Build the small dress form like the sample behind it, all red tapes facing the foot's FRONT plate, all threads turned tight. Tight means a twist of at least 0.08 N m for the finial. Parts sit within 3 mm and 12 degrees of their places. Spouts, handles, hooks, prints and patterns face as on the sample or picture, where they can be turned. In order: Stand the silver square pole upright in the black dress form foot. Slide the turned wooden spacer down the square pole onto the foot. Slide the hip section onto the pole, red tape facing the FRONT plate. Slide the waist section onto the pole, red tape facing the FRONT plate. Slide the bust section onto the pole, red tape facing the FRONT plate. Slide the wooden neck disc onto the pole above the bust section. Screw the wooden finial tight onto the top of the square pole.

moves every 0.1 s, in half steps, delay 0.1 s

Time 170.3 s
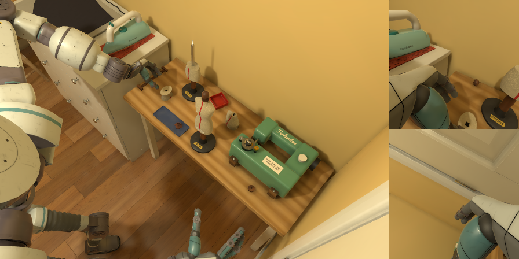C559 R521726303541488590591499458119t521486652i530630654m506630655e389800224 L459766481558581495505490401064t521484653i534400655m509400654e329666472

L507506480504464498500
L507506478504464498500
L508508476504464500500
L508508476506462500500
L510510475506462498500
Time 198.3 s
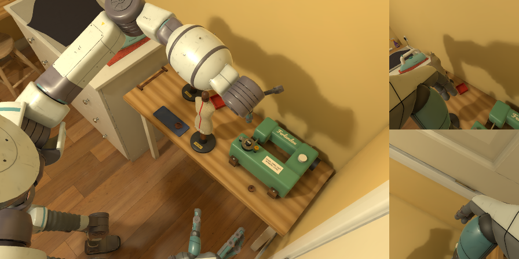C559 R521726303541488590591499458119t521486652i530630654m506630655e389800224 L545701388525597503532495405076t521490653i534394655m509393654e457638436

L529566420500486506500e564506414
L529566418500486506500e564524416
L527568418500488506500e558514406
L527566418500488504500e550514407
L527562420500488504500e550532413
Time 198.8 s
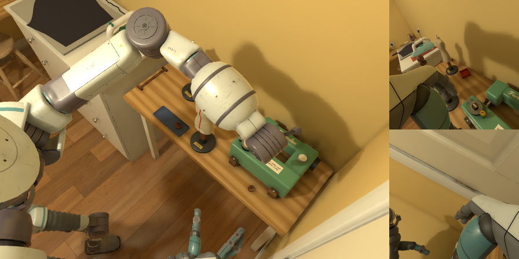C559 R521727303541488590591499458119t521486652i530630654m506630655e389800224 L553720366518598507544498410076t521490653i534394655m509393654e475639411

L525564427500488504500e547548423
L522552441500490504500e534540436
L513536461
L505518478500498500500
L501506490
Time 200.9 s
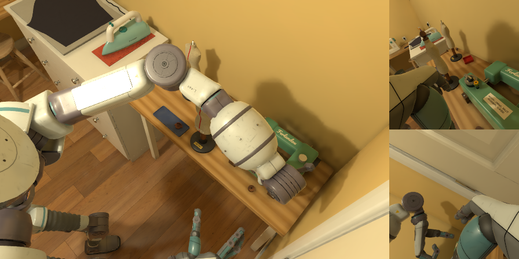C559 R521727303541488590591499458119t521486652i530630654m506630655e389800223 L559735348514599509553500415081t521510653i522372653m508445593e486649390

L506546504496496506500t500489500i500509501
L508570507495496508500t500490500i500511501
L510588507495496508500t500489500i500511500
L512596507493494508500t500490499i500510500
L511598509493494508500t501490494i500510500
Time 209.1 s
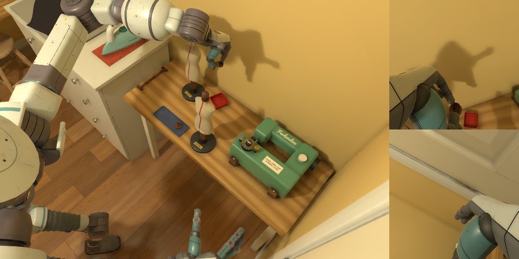C559 R521727303541488590591499458119t521486652i530630654m506630655e389800223 L527703450504600492439496421011t524464633i527423636m508444579e402666478

L448494589504526504500
L446498587504528504500
L444502585506528502500
L445508577506524502500
L450508567506522502500
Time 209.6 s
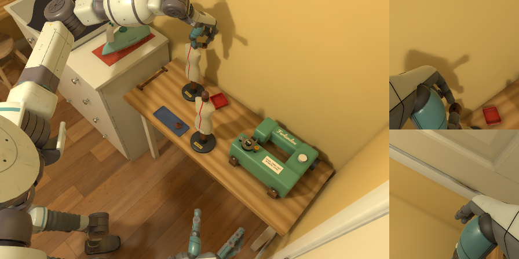C559 R521727303541488590591499458119t521486652i530630654m506630655e389800223 L513702474498600495421496439011t524464633i527423636m508444579e382677482

L463508548504516500500
L476504529502510500500
L491502511
hold
hold
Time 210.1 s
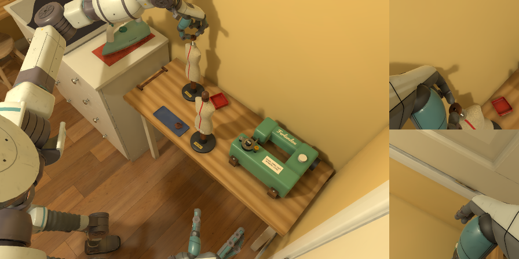C559 R521726303541488590591499458119t521486652i530630654m506630655e389800223 L504704486497600498414497450011t524464633i527423636m508444579e372682482

L500500500
Lt501492497
hold
hold
L500502500502500498500
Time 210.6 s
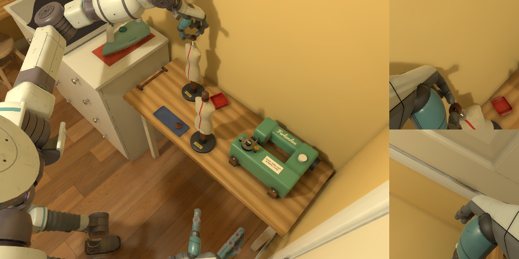C559 R521727303541488590591499458119t521486652i530630654m506630655e389800223 L504704486497600498414497450011t524464633i527423636m508444579e372682482

L500504500
L498506500504500496500
L498508498504500494500
L498512498
L498514500
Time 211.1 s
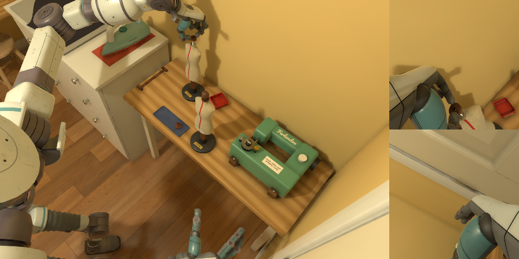C559 R521727303541488590591499458119t521486652i530630654m506630655e389800223 L504705485500600501414501450011t524464633i527423636m508444579e370683482

L500514500
L500512500
L500508500
hold
hold
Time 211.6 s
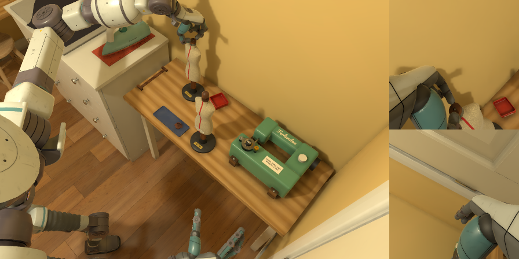C559 R521727303541488590591499458119t521486652i530630654m506630655e389800223 L504708486500600501414501450011t524464633i527423636m508444579e369684482

hold
L500506500
L500510498500500498500
L500512498
L500510500t501494498i501507497
L500506502t500498499i500503499
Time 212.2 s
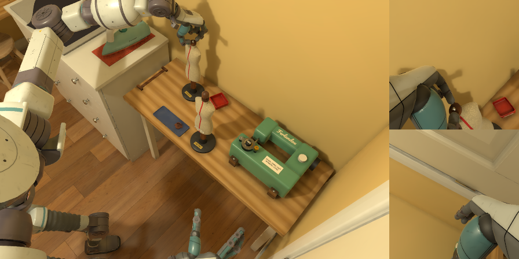C559 R521727303541488590591499458119t521486652i530630654m506630655e389800223 L504710485501600501414502450011t524464633i527423636m508444579e368684482

Lt500501500i500499500
L500500500
Lt500501500i500498500
Lt500503500i500496500m500501503
Lt500505500i499493499m500501507
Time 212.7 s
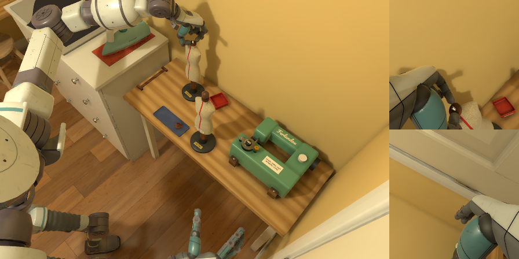C559 R521727303541488590591499458119t521486652i530630654m506630655e389800223 L504711485501600501414502450013t524466634i526421636m508444579e368685482

Lm500500507
Lt500501500m500500508
Lm500500507
Lm500501506
hold
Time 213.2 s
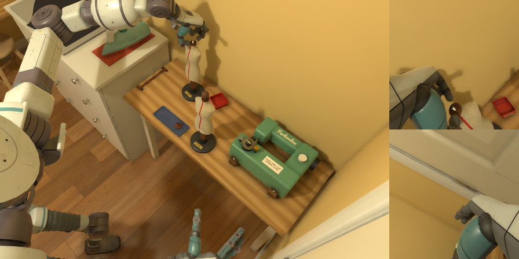C559 R521727303541488590591499458119t521486652i530630654m506630655e389800223 L504711485501600501414502450019t524469633i525415635m508445590e368685482

hold
L500490500t500503500i500497500
L500478500t500506500i499494500
L500462500t500505500
L500454500
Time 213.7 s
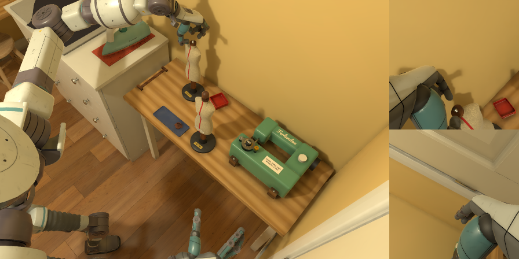C559 R521727303541488590591499458119t521486652i530630654m506630655e389800223 L504708485502600501414502449025t524473633i525411635m508446593e369684482

L500458498
L500472500
L500486502
hold
L500500500
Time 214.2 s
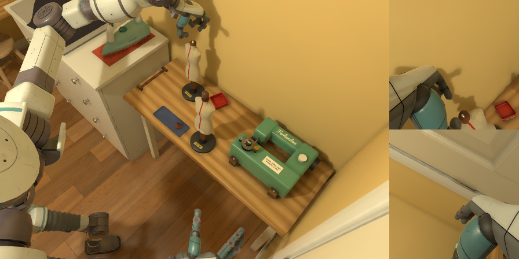C559 R521727303541488590591499458119t521486652i530630654m506630655e389800223 L504699485501600501414502450027t524475633i525409635m508446593e371682482

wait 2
Lt500503504i500496506m500500505
Lt500512515i501484516m499498525
Lt500525519i506471518m498473550
Lt500532513i508469510m500433553
Lt499526504i507483503m502436534
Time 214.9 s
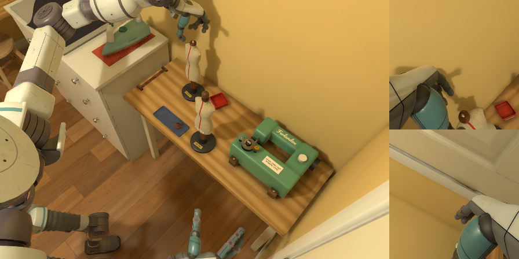C559 R521727303541488590591499458119t521486652i530630654m506630655e389800223 L504699485501600501414502450065t524493651i528384654m507433634e371682482

Lt497514499i504495500m502454510
Lt497506499i502498500m501480500
Li501498499
hold
hold
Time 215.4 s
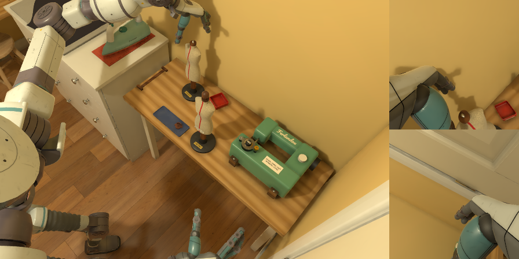C559 R521727303541488590591499458119t521486652i530630654m506630655e389800223 L504699485501600501414502450119t521514652i533375655m509371654e371682482

hold
L492500499502502496500t500492502i500500499m500503500
L482498499505502490500t500488501i500503499m500507500
L464498502507502482500t500486501i501506499m500510500
L450498501512504477500t500488500i501506499m500511500
L438500502518506473500t500489500i500507499m500511500
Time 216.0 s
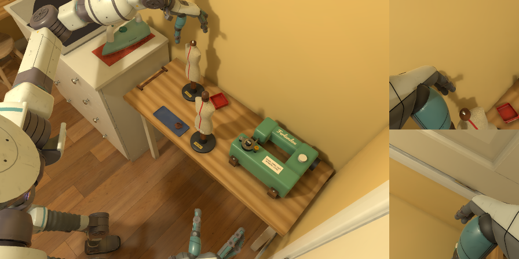C559 R521727303541488590591499458119t521486652i530630654m506630655e389800223 L500699485508600505413510451103t521502653i533380655m509377654e364686482

L432504504520508473500t500489500i500509500m500511500
L429516507522508475500t500489500i500510500m500510500
L431526512524510477500t500489500i500510500m500510500
L433540516527514482500t500490500i500511500m500511500e389558451
L434554522529516486500t500491500i500511500m500511500e397554445
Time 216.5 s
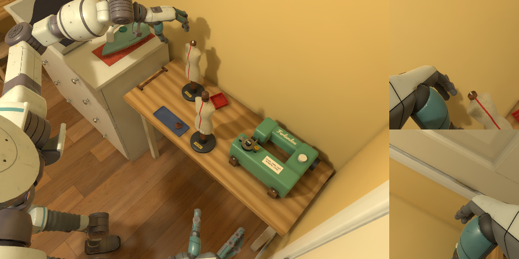C559 R521727303541488590591499459119t521486652i530630654m506630655e389800223 L483701488533592522416539462071t521485653i534394655m509394654e335700474

L442570530528516494500t500492500i500511500m501511500e411538448
L452582535528518502500t500493500i500511500m501510500e427520455
L465590538527520510500t500499500i500502500m500501500e446500468
L475592538523520514500t500502500i500501500m500501500e463482482
L486576531515516515500t500499500i500502500m500503500e482464497
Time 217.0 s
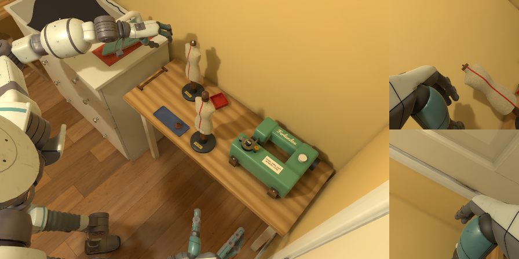C559 R521726303541488590591499458119t521486652i530630654m506630655e389800223 L470720496541582540413549489045t521474653i534410655m509409654e312708462

L494554526509512513500t500499500i500502500m500501500e495434510
L499544520509510513500t500492499i500504499m500503499e507412518
L501542518509510513500t500498500i500501500m500501500e511412517
L503540516507510512500t500496500i500503500m500503500e519416517
L505540516503510512500t500501500i500499500m500500501e527416518
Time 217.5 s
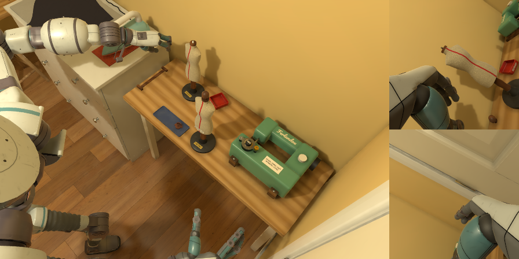C559 R521726303541488590591499458119t521486652i530630654m506630655e389800223 L468736504536582545408538505039t521471653i534412654m509411654e311691464

L507538514503510512500t500501500e535420518
L507536514505510510500i500499500e539422517
L507534514505510510500e545432517
L507530512503508510500e545440515
L509526511501508510500e547444513
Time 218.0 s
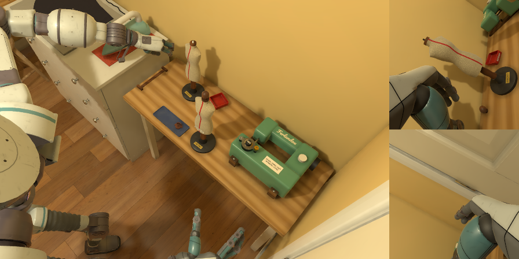C559 R521727303541488590591499458119t521486652i530630654m506630655e389800223 L469747508532584545405528516040t521472653i534412654m509411655e321670469

L507524510501508508500e551448511
L509524511501508508500e552446509
L509522511501508508500e554450507
L510520507501506508500e552452505
L509518509501506508500e556456506
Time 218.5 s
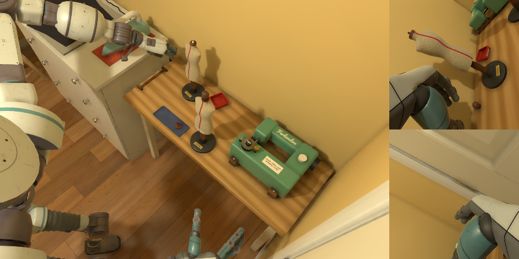C559 R521727303541488590591499458119t521486652i530630654m506630655e389800224 L471754510528585544405520523040t521472653i534412655m509411655e335655472

L510518507501508508500
L509518509500508506500
L510518507500506506500
L510518507499506508500
L512518507499508508500e562470500
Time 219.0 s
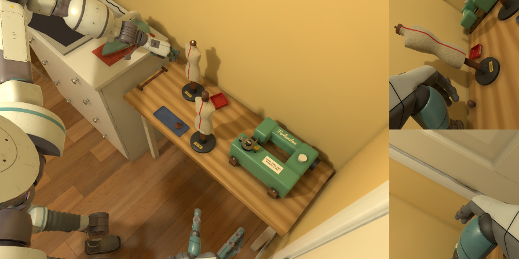C559 R521727303541488590591499458119t521486652i530630654m506630655e389800224 L473759512525587542405513529040t521472653i534412655m509411655e351643472

L514518505499508508500e562476500
L514518505500508506500e562478498
L514518507500508506500e564478496
L516518507499510508500e572480495
L520520507497510510500
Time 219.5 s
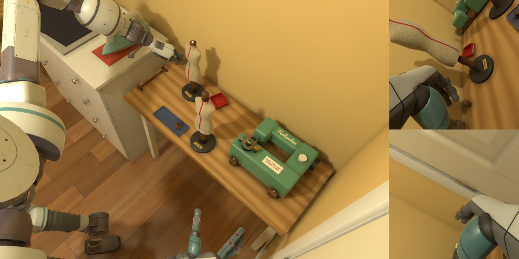C559 R521727303541488590591499458119t521486652i530630654m506630655e389800223 L476765514522589540407507536040t521472653i534412655m509411655e368636472

L522522505497510510500
L524520506497512508500
L526520506495514508500
L532518506493516510500
L536520504491516509500
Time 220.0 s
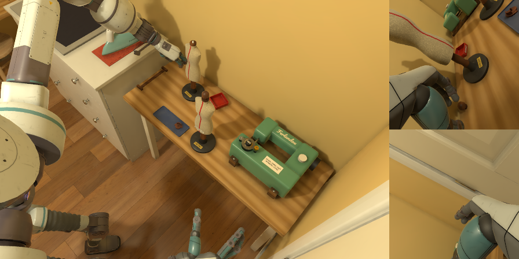C559 R521727303541488590591499458119t521486652i530630654m506630655e389800224 L482770516519592536411500546040t521472653i534412655m509411655e390633470

L542518503491518509500
L550514499489522509500
L550508497488520507500
L536504496490514503500
L518500499494508502500
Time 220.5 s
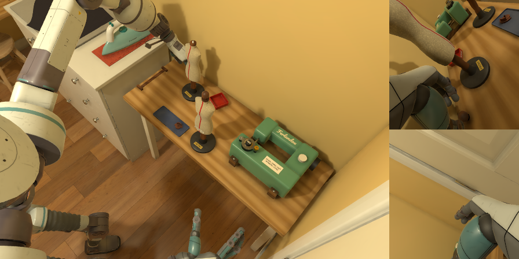C559 R521727303541488590591499458119t521486652i530630654m506630655e389800224 L493774516516596523421498561040t521472653i534412655m509411655e414639466

L506498500
hold
hold
hold
L500510504t500499500m500501499
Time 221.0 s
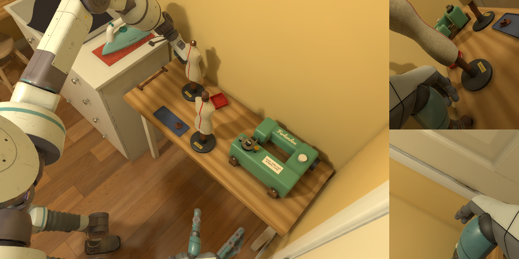C559 R521727303541488590591499458119t521486652i530630654m506630655e389800223 L496774516516597520423499564040t521472653i534412655m509411655e417642466

L498522506t500495500i500502500m500503499
L497536512t500499500i500501500m500502500
L497544514498498500500t500497500i500502500m500502500
L499542512t500502500i500501500m500500501
L501532508t500501500
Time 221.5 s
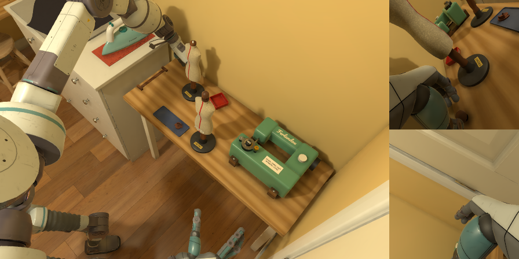C559 R521727303541488590591499458119t521486652i530630654m506630655e389800223 L495781518515597519423500564036t521470653i534413655m509414654e418648468

L504524504m500499500
L502518504i500499500
L502512502
hold
hold
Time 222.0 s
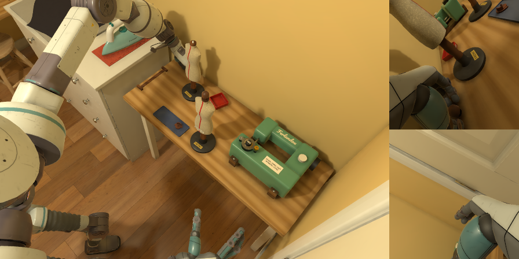C559 R521727303541488590591499458119t521486652i530630654m506630655e389800223 L496788519515597519423500563037t521470653i534413655m509413655e419654470

Lt500499500i500501500m500502500
Lt500495500i500505500m500505500
Lm500505500
Lt500496500i500505500m500505500
Lt500496500i500505500m500505500
Li500505500m500505500
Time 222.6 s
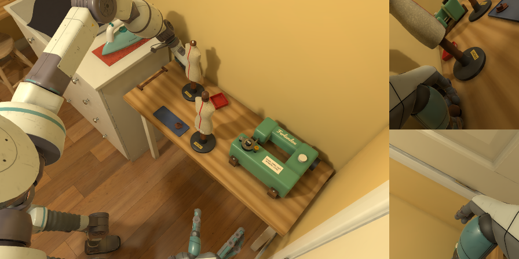C559 R521727303541488590591499458119t521486652i530630654m506630655e389800223 L496788519516597519423500563027t521466653i534418655m509418655e419654470

Lt500496500i500505500m500505500
Lt500501500i500505500m500501500
Li500505500
Lt500497499i500501499m500502499
Lt501490498i499501499m500505498
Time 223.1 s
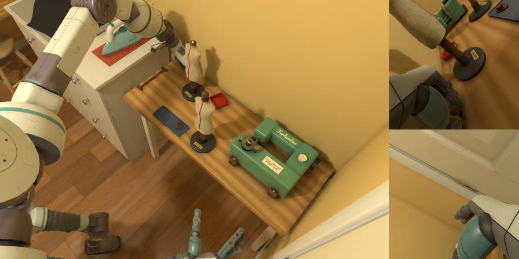C559 R521727303541488590591499458119t521486652i530630654m506630655e389800223 L496788519516597519423500563022t521465653i534425655m509422655e419654470

Lt501489498i499501499
L500498500t501490498i499503499m499505498
L500494500t501490498i500505499m499506498
L500488500
L500482500
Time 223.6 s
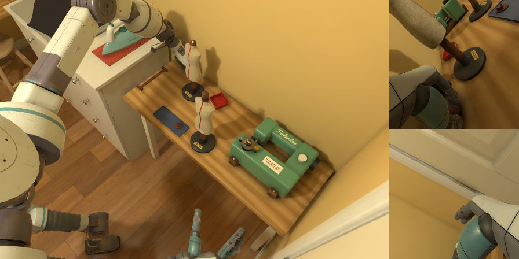C559 R521727303541488590591499458119t521486652i530630654m506630655e389800223 L496787519516597519423500563018t522462653i533424654m509423654e419654470

L498478500t500490497
L498478500t500489497
L500480500
L500488500
hold
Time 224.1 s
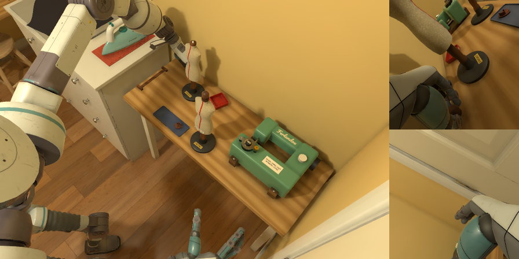C559 R521727303541488590591499458119t521486652i530630654m506630655e389800223 L496782519516597519423500563018t522462653i534425655m509423655e418650469

L502500500t501489497i499505498m500507497
Lt501488497
hold
hold
L492492497500496498500t501487497
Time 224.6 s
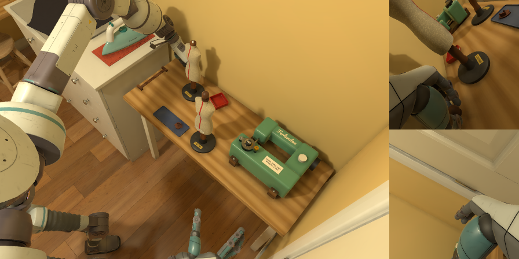C559 R521727303541488590591499458119t521486652i530630654m506630655e389800223 L496782519516597519423500563017t522462653i534425654m509424654e418649468

L482480495500492496500
L469464490500486494500t501487496e466452496
L457452487500480494500i498505498
L453444483500476494500
L455440481500474494500
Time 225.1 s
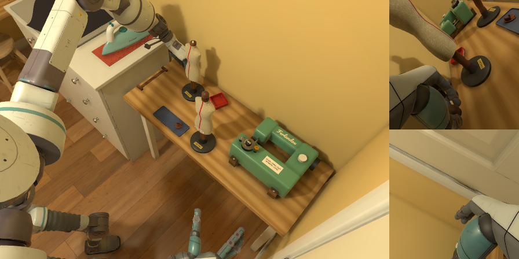C559 R521727303541488590591499458119t521486652i530630654m506630655e389800223 L490775517517596522417503555017t522462653i534425654m509423654e410639468

L457434481500472494500
L459426481500470494500
L463418480500468494500
L469412476500468494500
L476408474500466496500
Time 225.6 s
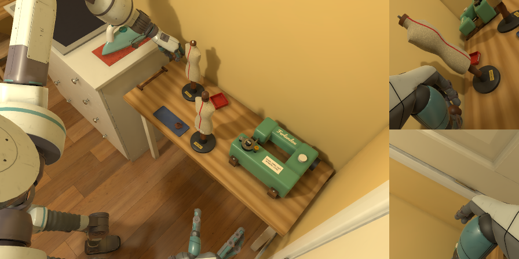C559 R521727303541488590591499458119t521486652i530630654m506630655e389800223 L479756512517595527405508530017t522462653i533425654m509423654e387621463

L486404475500466498500
L496402476500466498500
L504402476500466498500
L512402475500466500500e440470470
L520404473500466500500e449482477
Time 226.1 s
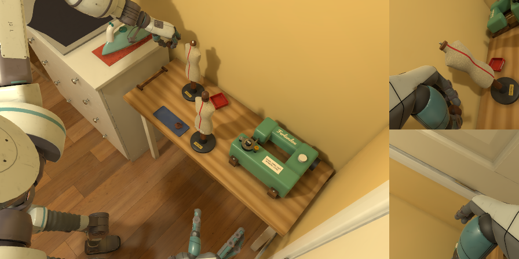C559 R521727303541488590591499458119t521486652i530630654m506630655e389800223 L475730505510594532401511499017t522462653i533425654m509423654e367606452

L528406472500466500500e459494487
L538408472500466502500e468512506
L546410471500466504500e489514511
L552420469498466504500e517512515
L560428468498466504500e541514519
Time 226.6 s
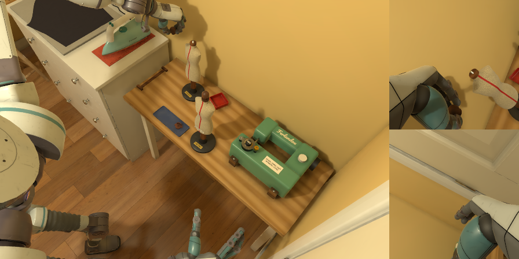C559 R521726303541488590591499458119t521486652i530630654m506630655e389800223 L483704498498594533406510467017t522462653i533425654m509423654e358605451

L569444462496468506500e567506514
L571468458492470507500
L567502456490474507500
L555528459490480505500t500487497e582506503
L534532474492486501500e547526519
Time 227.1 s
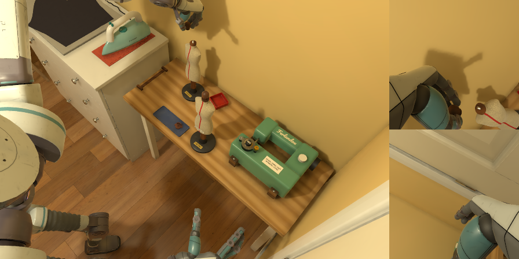C559 R521727303541488590591499458119t521486652i530630654m506630655e389800224 L500692487484596524419501441017t522462653i533425654m509423654e377604452

L513526489494494500500e519528521
L502512496e505516512
hold
L500498498500500500500
hold
